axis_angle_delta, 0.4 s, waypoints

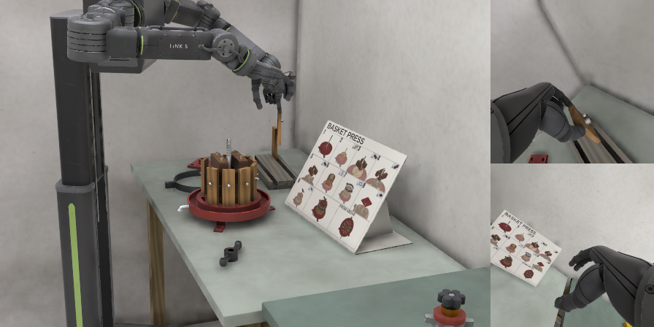R 491 -329 450, 20 19 -96, 89 38 26, 59, tips 12 4 105, 20 75 105, 6 75 106, -9 34 55, -18 33 50. L 461 502 226, 20 2 -98, 11 -99 0, 20, tips 13 -16 104, 12 -62 105, 6 -36 54, -8 -33 49, -18 -33 44. Base. Camera 605 -2062 847, -10 95 -31, 99 11 1

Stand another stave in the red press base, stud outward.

right position: 0.0 0.0 0.0; rotation: -0.55 0.81 -0.20 0.1; gripper: 5.9; thumb: 0.0 0.0 0.0; index: 0.0 0.0 0.0; middle: 0.0 0.0 0.0; ring: 0.0 0.0 -0.1; little: 0.0 0.0 -0.1
left position: 0.0 -2.0 5.7; rotation: 0.00 0.01 -1.00 20.9; gripper: 0.5; thumb: 0.1 -1.2 -0.2; index: 0.1 1.2 -0.2; middle: 0.0 -0.1 -0.1; ring: 0.0 0.0 0.0; little: 0.0 -0.1 -0.1
base: 0.0 0.0 0.0
